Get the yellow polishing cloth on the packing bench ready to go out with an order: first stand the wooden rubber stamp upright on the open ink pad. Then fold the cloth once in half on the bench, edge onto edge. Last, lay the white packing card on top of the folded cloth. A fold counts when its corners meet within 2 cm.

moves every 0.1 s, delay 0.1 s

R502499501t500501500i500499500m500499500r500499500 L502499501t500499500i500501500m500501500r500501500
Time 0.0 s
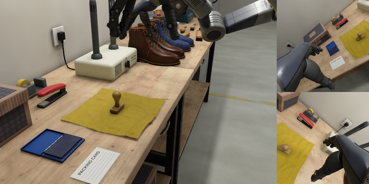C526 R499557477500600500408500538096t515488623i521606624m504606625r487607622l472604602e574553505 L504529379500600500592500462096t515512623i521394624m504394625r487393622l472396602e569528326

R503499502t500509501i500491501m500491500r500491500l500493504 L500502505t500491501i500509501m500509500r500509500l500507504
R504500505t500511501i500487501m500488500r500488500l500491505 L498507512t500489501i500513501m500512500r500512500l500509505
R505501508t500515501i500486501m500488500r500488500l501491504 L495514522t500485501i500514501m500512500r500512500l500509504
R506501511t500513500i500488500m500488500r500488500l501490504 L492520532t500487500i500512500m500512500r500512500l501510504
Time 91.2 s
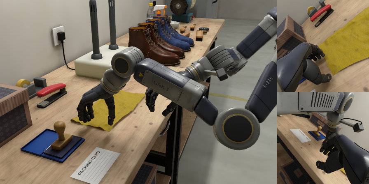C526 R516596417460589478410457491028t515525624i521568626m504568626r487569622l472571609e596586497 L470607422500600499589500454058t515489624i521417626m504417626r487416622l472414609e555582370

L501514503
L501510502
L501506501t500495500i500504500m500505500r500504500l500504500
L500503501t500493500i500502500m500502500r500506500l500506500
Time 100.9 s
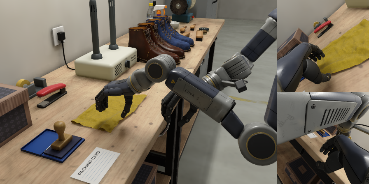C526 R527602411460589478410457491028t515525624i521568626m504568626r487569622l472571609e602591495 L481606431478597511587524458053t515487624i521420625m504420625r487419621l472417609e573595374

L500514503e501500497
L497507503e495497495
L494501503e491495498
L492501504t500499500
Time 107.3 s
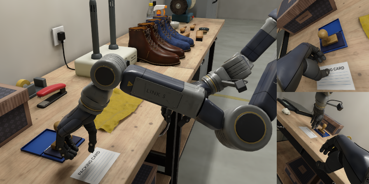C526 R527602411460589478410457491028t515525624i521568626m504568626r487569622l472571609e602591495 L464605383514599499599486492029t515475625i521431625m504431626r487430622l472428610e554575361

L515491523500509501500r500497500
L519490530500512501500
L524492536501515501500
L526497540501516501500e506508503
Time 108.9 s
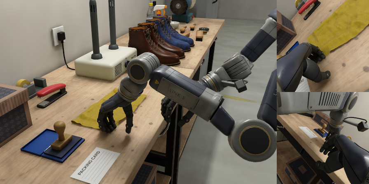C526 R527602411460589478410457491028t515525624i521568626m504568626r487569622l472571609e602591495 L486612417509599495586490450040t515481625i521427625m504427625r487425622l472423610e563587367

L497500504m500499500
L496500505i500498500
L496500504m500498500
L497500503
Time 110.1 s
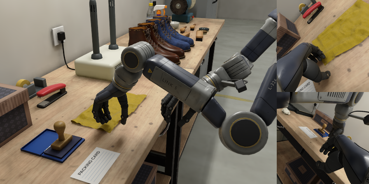C526 R527602411460589478410457491028t515525624i521568626m504568626r487569622l472571609e602591495 L482603417509599495586490450036t515478625i521428626m504427625r487427622l472424610e557581366

L484495465500488499500t500496499i500503499m500501500r500503500l500504500
L482498459499486499500t500491497i500505499m500502499
L480501457499484499500t500497499i500500501m500501500e497491491
L480504459499484499500t500495499i500501500m500502500e496490492
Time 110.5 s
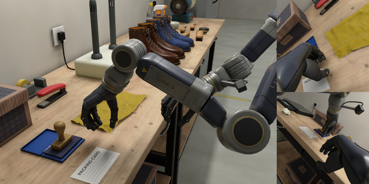C526 R527602411460589478410457491028t515525624i521568626m504568626r487569622l472571609e602591495 L474601401512599496594488468024t515471623i521434625m504431625r487431622l473429610e556578362

L481506464499486500500t501492498i500503499m500503499e496493495
L484508470500488500500t500505501i500499500m500501500e496495497
L488507478500490500500
L493504485499494500500m500499501
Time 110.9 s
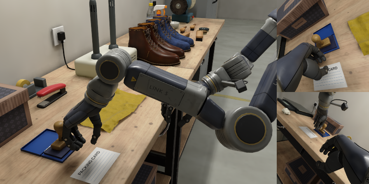C526 R527602411460589478410457491028t515525624i521568626m504568626r487569622l472571609e602591495 L466604387514599499598486486018t516466622i521435624m504433624r487431622l473429610e554576361

L498502493499497500500
hold
hold
hold
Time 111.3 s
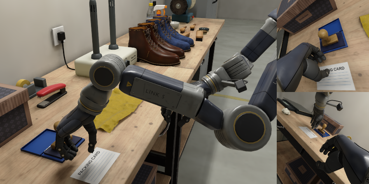C526 R527602411460589478410457491028t515525624i521568626m504568626r487569622l472571609e602591495 L464606383514599499599486493028t515475624i521432625m504432625r487431622l473429610e554575361

hold
L497499492501505502500
L493499483503510504500
L491500476504513504500
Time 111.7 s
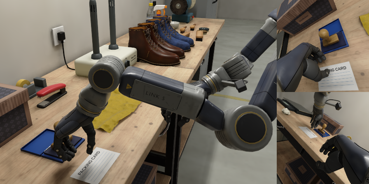C526 R527602411460589478410457491028t515525624i521568626m504568626r487569622l472571609e602591495 L462606380512599499598488487028t515475624i521432625m504432625r487431622l473429610e554575360

L490500472504516505500
L489500471504517506500
L489500472504516506500
L491500477504513505500
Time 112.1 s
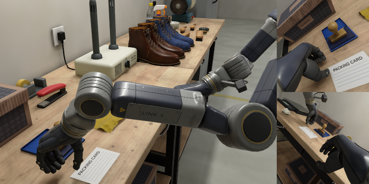C526 R527602411460589478410457491028t515525624i521568626m504568626r487569622l472571609e602591495 L457606368505600504593496464028t515475624i521432625m504432625r487431622l473429610e553572357

L493500483503510503500
L497500491501506502500
hold
hold
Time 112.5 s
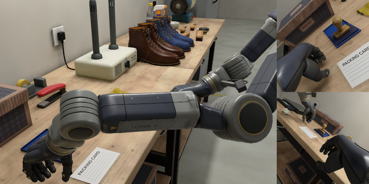C526 R527602411460589478410457491028t515525624i521568626m504568626r487569622l472571609e602591495 L453607362502600507588502452028t515475624i521432625m504432625r487431622l473429610e549566356

hold
R500501498499498503500 L506499509498495498500
R498503495499495506500 L510499518497490497500
R498504494499494507500 L513499524496486496500e511514501
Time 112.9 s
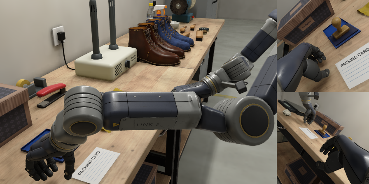C526 R527602410458587476412454489028t515525624i521568626m504568626r487569622l472571609e602591495 L455607364503600506590499457028t515475624i521432625m504432625r487431622l473429610e551567356

R498504493498493507500 L514499527496484495500
R497505493498493508500 L514499528496484495500
R496504493499494508500 L514500527496484495500
R497504492499493508500 L513502526496487495500
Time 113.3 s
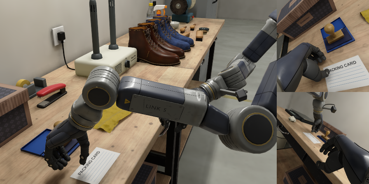C526 R524604406450581470420443481028t515525624i521568626m504568626r487569622l472571609e605593497 L462607377510599500598490483028t515475624i521432625m504432625r487431622l473429610e555575358

R497505492498493508500 L511505522497490496500
R497505493498493508500 L507510513499494498500
R497503493498493508500 L504513504
R497503493498494508500 L508508498500500497500
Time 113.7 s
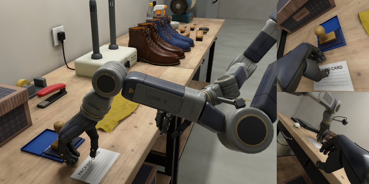C526 R522606403444574462430433474028t515525624i521568626m504568626r487569622l472571609e607594498 L465611383514599499599486493028t515475624i521432625m504432625r487431622l473429610e556578361

R498504493498494508500 L515502494500500494500
R497505493498493507500 L520498492500500492500
R497504493498493508500e501501495 L523498492499501491500e502497492
R497504493498494508500e500501495 L524498493499501491500
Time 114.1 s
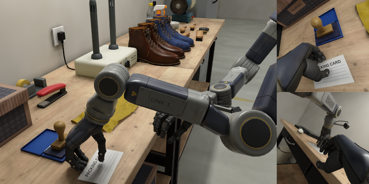C526 R520608399441567455440426470028t515525624i521568626m504568626r487569622l472571609e609595496 L471612380523597499597477493029t515475624i521432625m504432625r487431622l473429610e557578360

R496505493499494507500e493497497 L524498493499500491500
R497504492499493507500e481489503 L524498495499500490500
R496503493498493508500 L524498496499500490500
R496504494498493508500 L520499498500500492500
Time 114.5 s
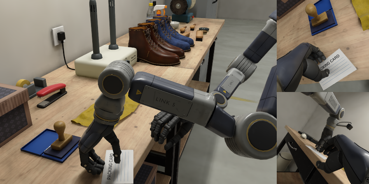C526 R518610395438559448452420465028t515525624i521568626m504568626r487569622l472571609e606593496 L482611377537593497593463493029t515475624i521432625m504432625r487431622l473429610e559577357

R496503493498494507500 L516497500500500494500
R494503490 L508489501
R493503488500499501500 L500480501
R491504486 L494470503500504501500
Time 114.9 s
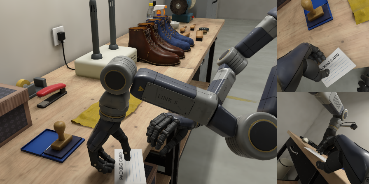C526 R514613390438553443461416464028t515525624i521568626m504568626r487569622l472571609e594585493 L487607377543590497590457493028t515475624i521432625m504432625r487431622l473429610e558576356

R488505485 L491462506500508503500
R488504486 L489459507501511505500
R490503489 L489461506501512506500
R493502492 L492469506501511505500e489482496
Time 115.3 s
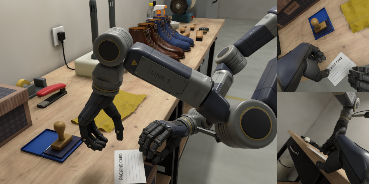C526 R508615384438553443461416464028t515525624i521568626m504568626r487569622l472571609e589580483 L481590379536593491590463479028t515475624i521432625m504432625r487431622l473429610e551568356

R496501495 L495479504501508503500
R499499498 L498489502
hold
hold
